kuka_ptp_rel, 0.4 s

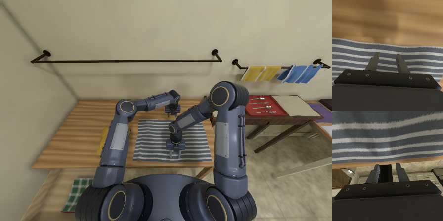R joints -16 53 5 114 -21 43 43, 299 -57 876, -38 0 -93, 0 -100 0, 44. L joints -5 81 45 55 -71 73 53, 601 -48 902, 9 0 -100, 0 -100 0, 45. Torso joints 586. Base. Head 0 49. Camera 52 0 1597, 66 0 -75, 0 -100 0

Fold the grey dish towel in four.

R: PTP_REL {A1 0.04, A2 1.01, A3 -0.37, A4 -0.04, A5 -0.32, A6 -1.00, A7 0.07}
L: PTP_REL {A1 0.03, A2 1.23, A3 -0.72, A4 -0.43, A5 -0.32, A6 -1.16, A7 0.05}
